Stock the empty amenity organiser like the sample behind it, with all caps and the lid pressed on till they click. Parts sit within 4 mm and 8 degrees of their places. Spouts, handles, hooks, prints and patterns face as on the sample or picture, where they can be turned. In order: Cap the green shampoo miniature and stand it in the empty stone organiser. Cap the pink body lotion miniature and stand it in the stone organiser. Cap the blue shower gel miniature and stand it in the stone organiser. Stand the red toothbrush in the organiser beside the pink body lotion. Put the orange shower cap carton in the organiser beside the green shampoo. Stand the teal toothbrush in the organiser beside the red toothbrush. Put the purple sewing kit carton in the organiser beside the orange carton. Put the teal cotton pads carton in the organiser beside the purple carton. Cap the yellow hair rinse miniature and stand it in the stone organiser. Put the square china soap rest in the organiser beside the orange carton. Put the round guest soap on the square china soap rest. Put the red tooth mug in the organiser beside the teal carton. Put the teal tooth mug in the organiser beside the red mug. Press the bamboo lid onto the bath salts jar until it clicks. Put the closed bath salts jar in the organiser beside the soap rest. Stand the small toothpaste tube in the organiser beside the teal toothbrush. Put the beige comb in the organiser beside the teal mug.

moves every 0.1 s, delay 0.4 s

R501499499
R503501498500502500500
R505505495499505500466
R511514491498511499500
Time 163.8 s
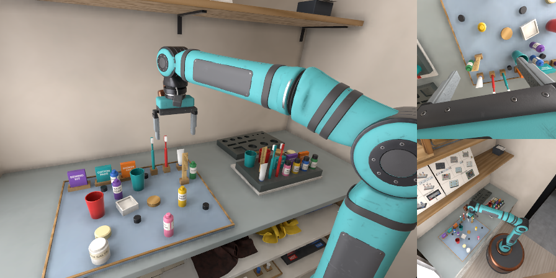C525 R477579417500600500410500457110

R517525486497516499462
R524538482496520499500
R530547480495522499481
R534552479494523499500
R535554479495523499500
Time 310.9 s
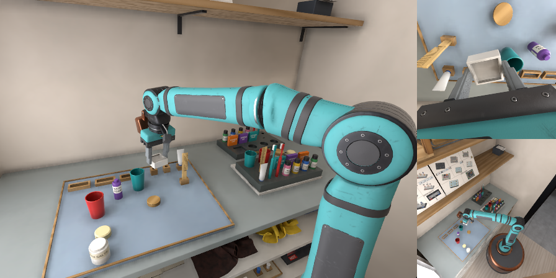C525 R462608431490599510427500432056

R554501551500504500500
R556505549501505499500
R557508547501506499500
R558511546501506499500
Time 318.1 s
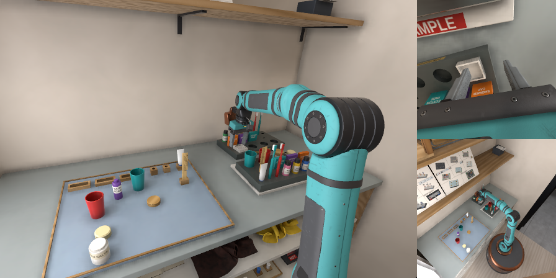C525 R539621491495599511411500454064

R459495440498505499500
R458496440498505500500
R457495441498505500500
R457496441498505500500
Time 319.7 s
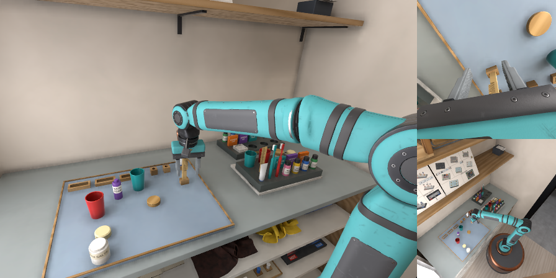C525 R483618417500600505402501479058

R446501451498508500500
R446502451498508501500
R446502452498509501500
R445502452498509501500
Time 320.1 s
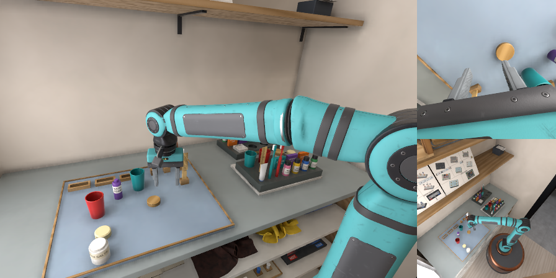C525 R467618401501600503401501487058

R446503453498509501500
R448504455498508501500
R454506460498507501500
R462508467498506500500
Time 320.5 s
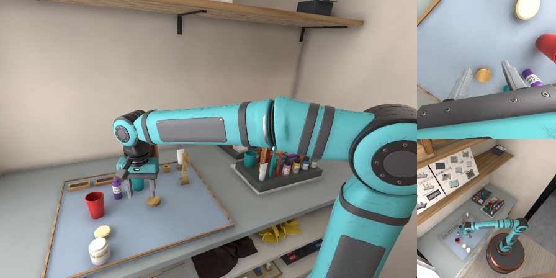C525 R449619385501600502400501497058

R472510476499505500500
R483511485
R492509492
R498505497
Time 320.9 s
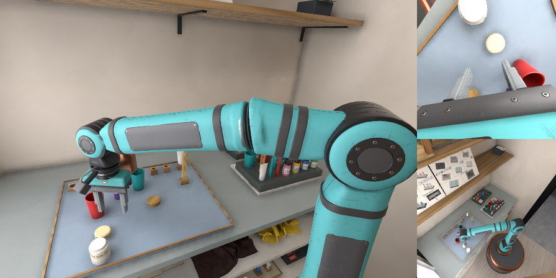C525 R434621371501600500400501505058

hold
hold
hold
hold
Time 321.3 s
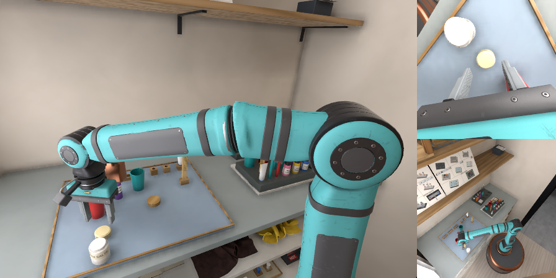C525 R430625367501600500400501508058

hold
R502499500
hold
R503499501
hold
R502498500
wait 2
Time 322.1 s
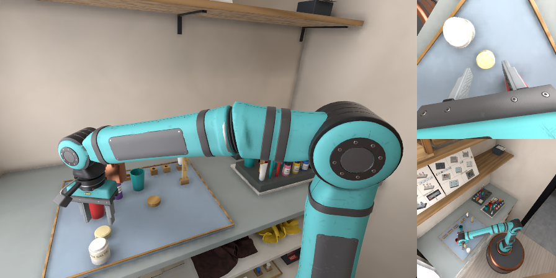C525 R430625367501600500400501508058

R501503499
R502508499
R502516499
R502522499
R501523499
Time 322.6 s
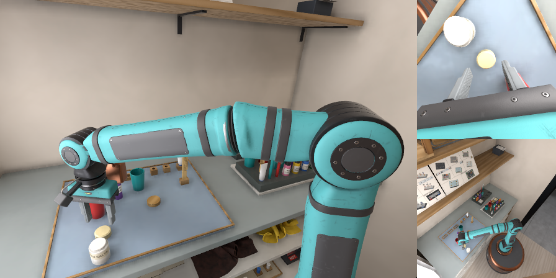C525 R430625367501600500400501508058

R501520499
R501515499
R501510500
R501505500
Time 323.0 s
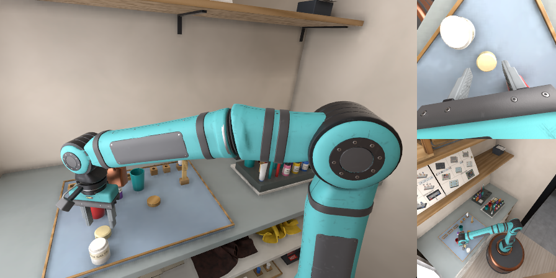C525 R430631367501600500400501508058

hold
hold
R501499500500500501483
hold
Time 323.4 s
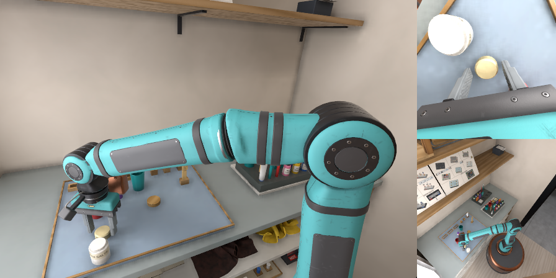C525 R430636367501600500400501508058

hold
hold
R501497499
R502491500
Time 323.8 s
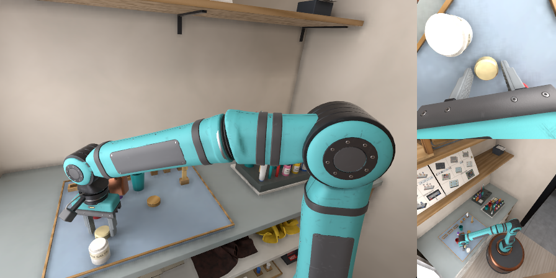C525 R430636367500600500400500508043

R505484502
R515474511
R527468522
R541467533
R550470540
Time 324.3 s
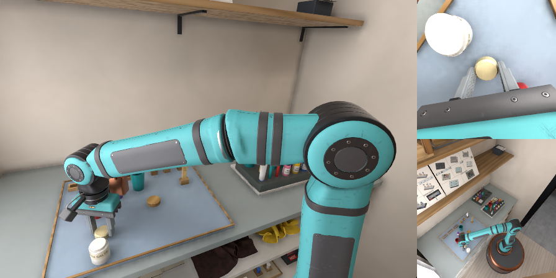C525 R430635367500600500400500508043

R555476544
R556479546
R557482547
R558484547
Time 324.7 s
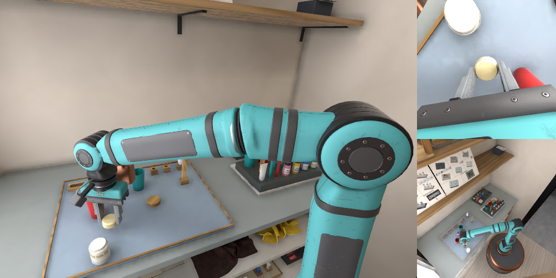C525 R437627373500600500400500508043

R558486548
R559488548
R558491549
R558493550
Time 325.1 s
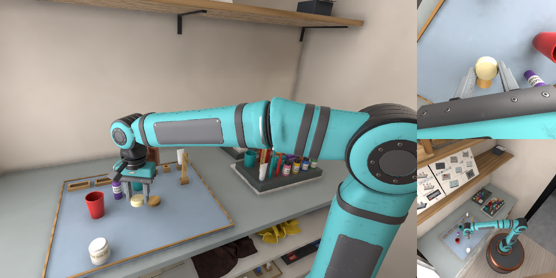C525 R454620388499600499400499508043

R557495551
R557496552
R555497553
R554499555
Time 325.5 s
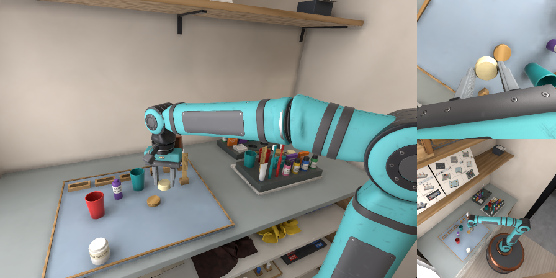C525 R472616404499600499400499508043

R552500556
R550501558
R548502559
R547503560
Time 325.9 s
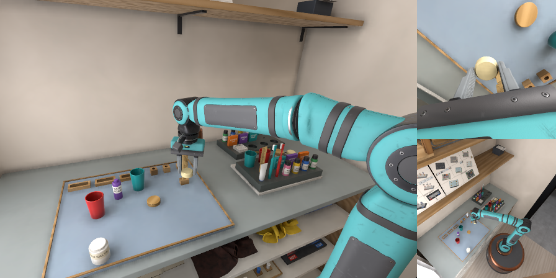C525 R491615423499600499400499508043

R546504561
R545504561
R545505562
R544505562
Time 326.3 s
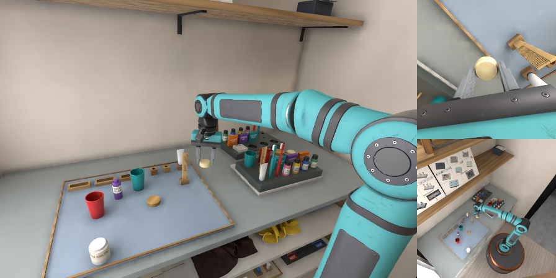C525 R505615440499600499400499508043

R544505563
R543505563
R543505563
R543506562
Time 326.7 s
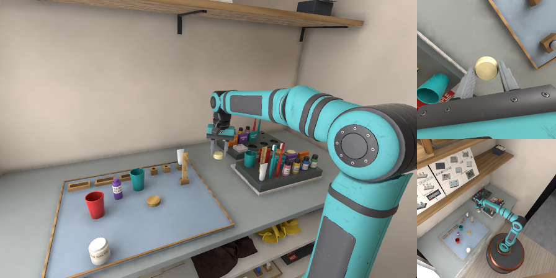C525 R519617459499600499400499508043

R542506560
R539508557
R533510549
R527511540
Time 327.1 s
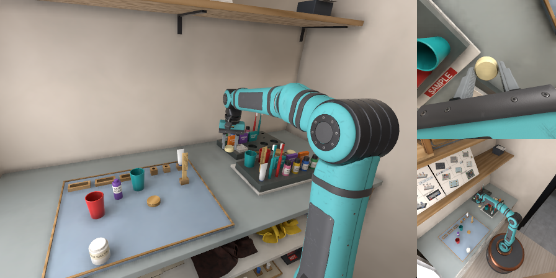C525 R534619483499600499400499508043

R517512526
R510511514
hold
R501503500
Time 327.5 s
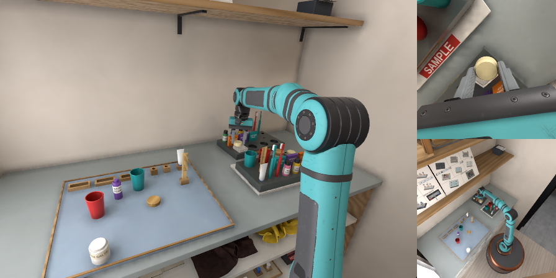C525 R546622501499600499400499508043

hold
hold
hold
hold
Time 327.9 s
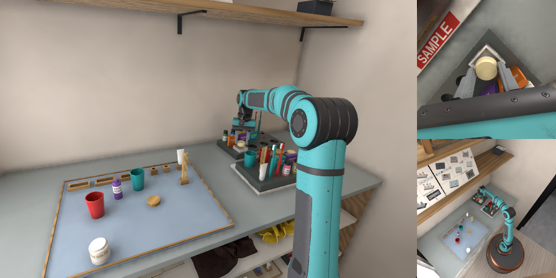C525 R549625506500600499400500508043

hold
R498499499
R498499498
hold
R498498498
hold
R499498499
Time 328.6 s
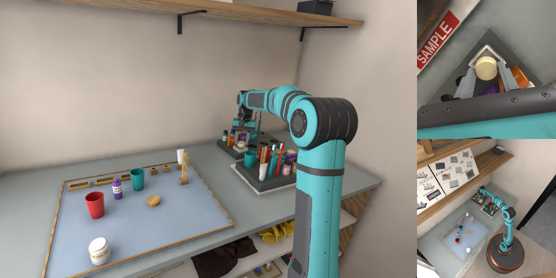C525 R549626506500600500400500508043

hold
R500499499
R500501499
R499503499
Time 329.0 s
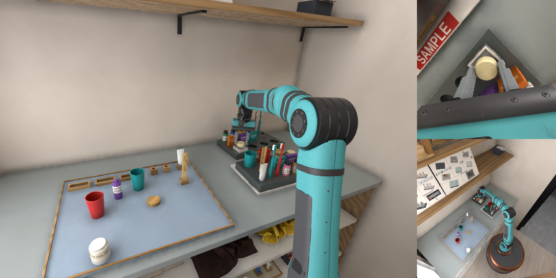C525 R549626506500600500400500508043

R499505499
R499505499
R500505499
R500505499
R500504499
hold
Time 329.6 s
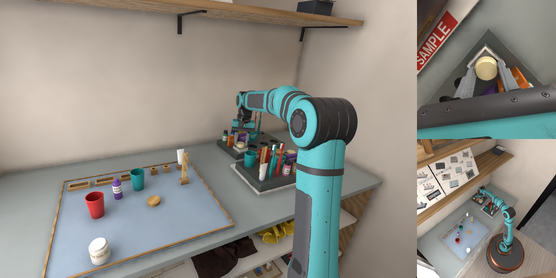C525 R549627506500600500400500508043

hold
hold
R499499499500500500509
hold
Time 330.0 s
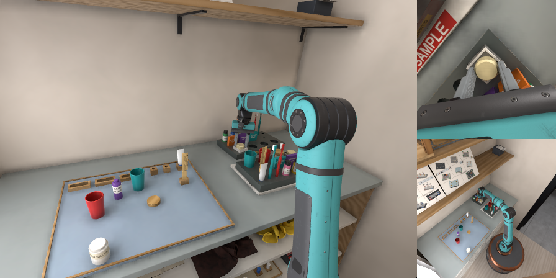C525 R549629506500600500400500508043

hold
R500499499
R500497499
R500491499
R498482497
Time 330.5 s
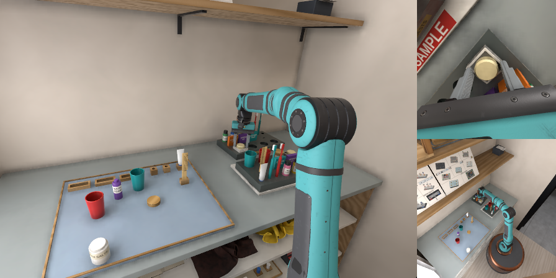C525 R549629506500600500400500508052

R490472492500501500500
R480466484
R464468474500502500500
R452474465500502500500
R444482460500503500500
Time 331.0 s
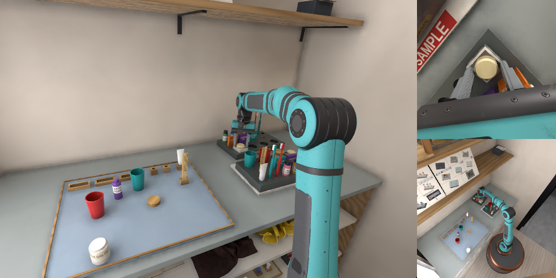C525 R548627506500600500400500508052

R441487457500503500500
R440490456500503500500
R440491455500503500500
R440492455500503500500
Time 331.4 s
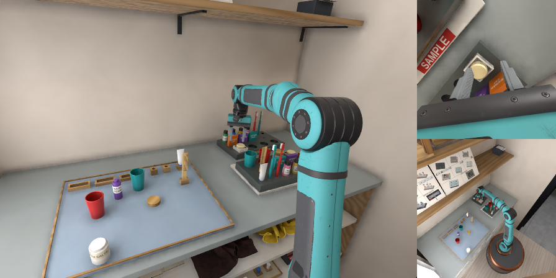C525 R540618500500600500400500510052

R441491455500503500507
R441491455500503501500
R442491455500503501500
R442490454500503501500
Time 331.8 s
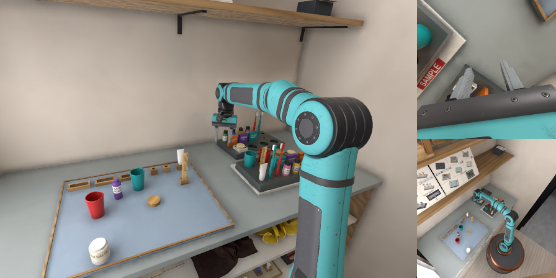C525 R518614484501600500401501513052

R442490453500503501500
R443491453499503501500
R443492453499503500500
R444493452499503500500
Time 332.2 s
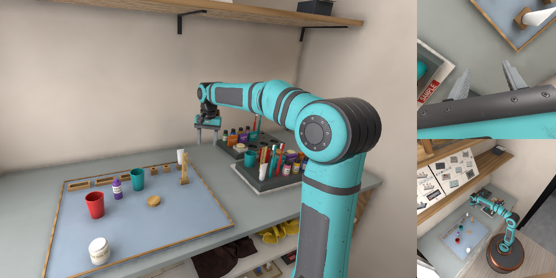C525 R500612469500600500401500517059

R444494451500503500507
R445496450500503501500
R446497449500503501500
R447498449499503501500
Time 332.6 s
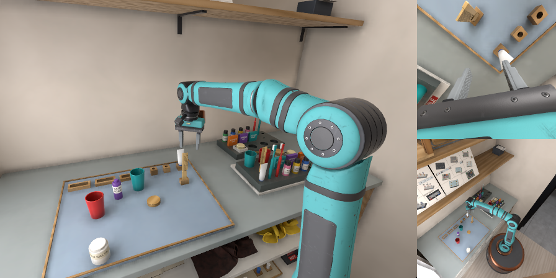C525 R481609454501600500402501520059

R447498448499503501500
R448499448499503501500
R448499447500503501500
R449499447500503500500
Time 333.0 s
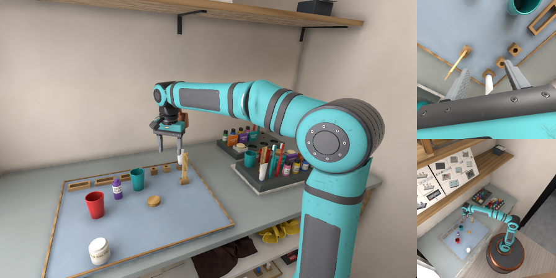C525 R463608437501600500403501523066

R449499447500503500500
R449499447499503500500
R450500446499503501500
R452501447499503501500
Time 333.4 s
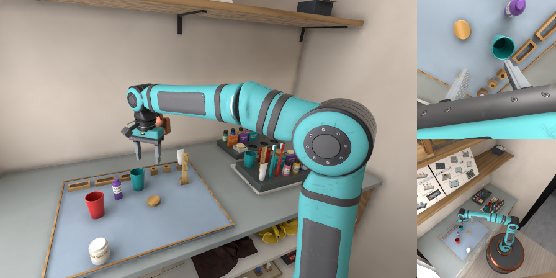C525 R447608420500600500404500527066

R456502450500503501500
R463505458500503501500
R470508467
R482509479499502501500
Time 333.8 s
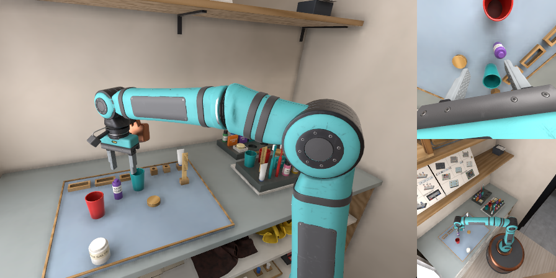C525 R430608403501600500405501530066

R491509488
R497507495
R500503498500500500500
hold
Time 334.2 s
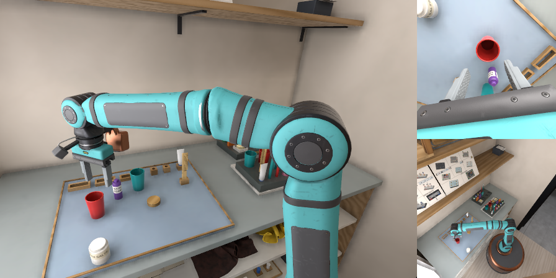C525 R418610389500600501406500533066

hold
hold
hold
hold
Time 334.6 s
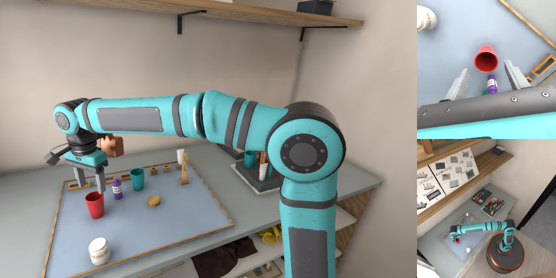C525 R417613387500600500406500534066

R503498501
hold
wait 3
R501503499
R501508499
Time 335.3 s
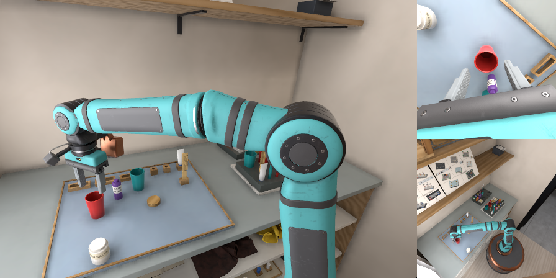C525 R417613387500600500406500534066

R501516499
R501522499
R501523499
R501520499
R502514499
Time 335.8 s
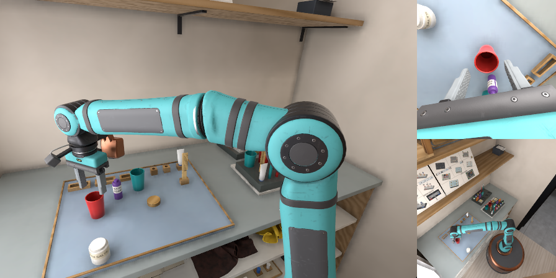C525 R417615387500600500406500534066

R502509500
R501504500
R501502500
hold
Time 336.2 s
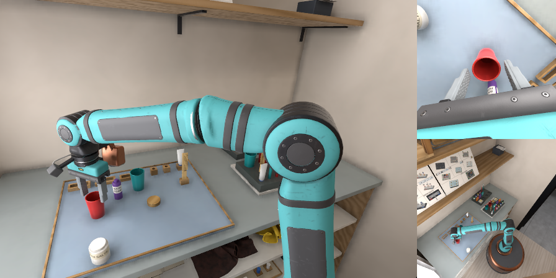C525 R417622387501600500406501534066

R502499499500500500482
hold
hold
hold
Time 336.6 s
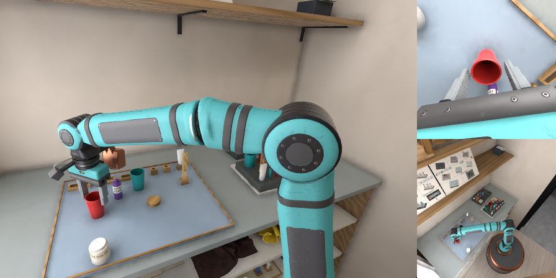C525 R417624387500600500406500534066

R501497500
R501490500
R502481501
R505465504
R511452509
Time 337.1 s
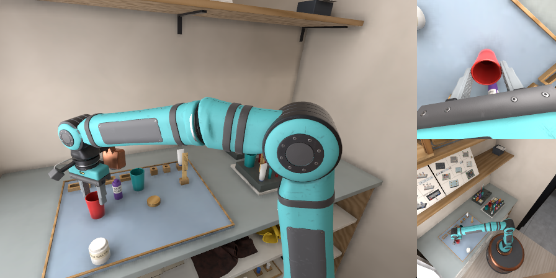C525 R417624387501600500406501534052

R521447518
R532450528
R542461537
R549471544
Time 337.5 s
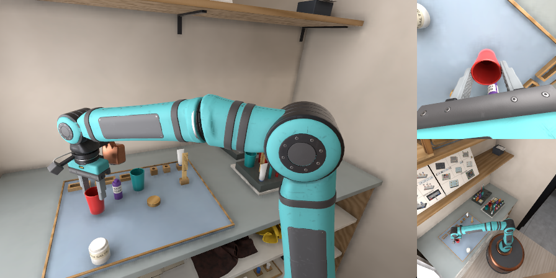C525 R418615388500600500406500534052

R552483547
R554490549
R555495549
R556498549
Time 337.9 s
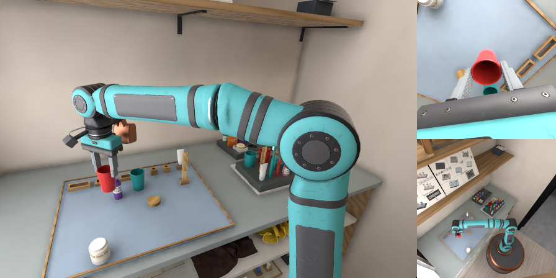C525 R427603397500600500406500534052

R556499549
R557500549
R556500549
R557501548
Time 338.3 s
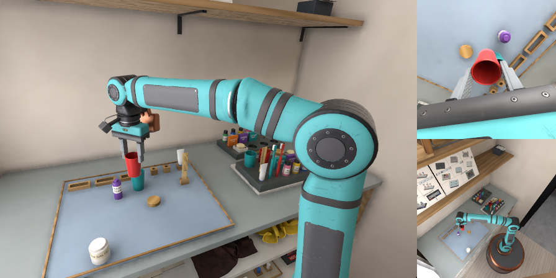C525 R446600415500600499406500534052

R557501547
R558501547
R558501546
R559501546
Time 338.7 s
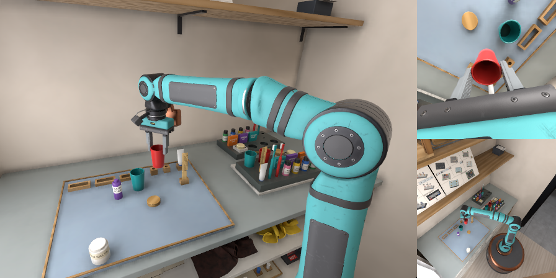C525 R461600430500600499406500534052

R559502546
R559502546
R559502545
R559502544
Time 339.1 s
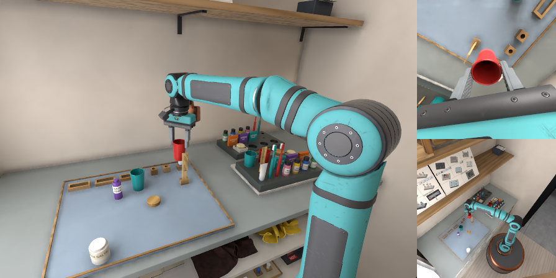C525 R482601447500600499406500534052

R560503544
R560504544
R560505544
R560504543
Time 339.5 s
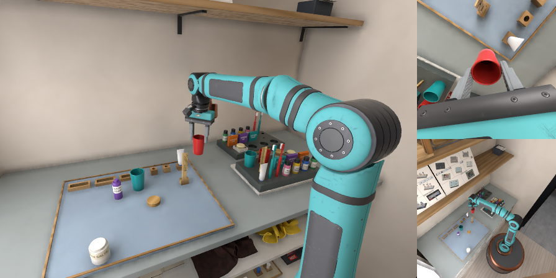C525 R500601462500600499406500534052

R560504543
R560505542
R560506542
R560506542
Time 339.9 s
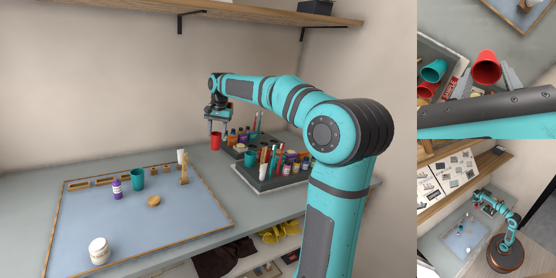C525 R519603477500600499406500534052

R560507542
R560507542
R560508542
R559508542
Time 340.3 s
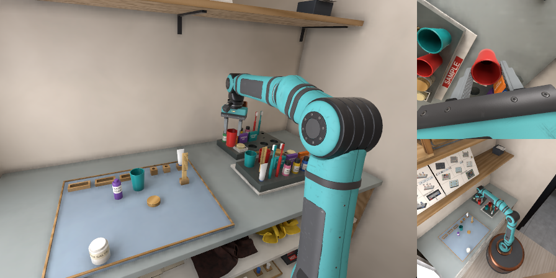C525 R538605491500600499406500534052

R559509542
R558509541
R557510540
R553511537
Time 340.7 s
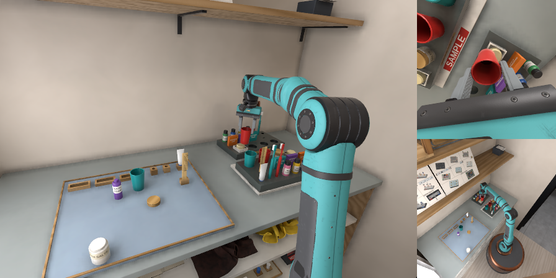C525 R557608505500600499406500534052

R545512532
R536512525
R523511516
R513510508
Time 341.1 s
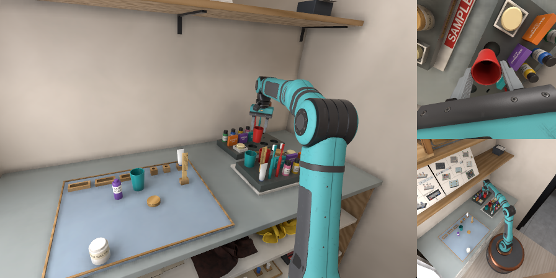C525 R575611519500600499406500534052

R505506502
hold
R500500499
hold
